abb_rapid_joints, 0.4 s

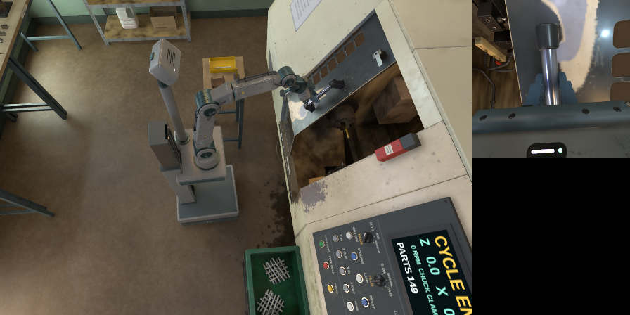R joints -7 2 0 83 -14 47 17, 619 32 498, 75 -8 -66, 9 100 -2, 22. Torso joints 511. Base. Camera 129 -704 1545, 7 41 -91, 99 -13 1
MoveAbsJ [-7.2,2.1,0.4,83.5,-13.7,47.4,16.9], vmax, fine, tool0;
g_MoveTo 22.3;
Set_torso [511.2];
Set_base [0.0,0.0,0.0];

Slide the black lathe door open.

MoveAbsJ [-16.4,7.6,5.9,77.1,-25.1,52.3,32.1], vmax, fine, tool0;
g_MoveTo 0.0;
Set_base [0.1,0.0,0.1];
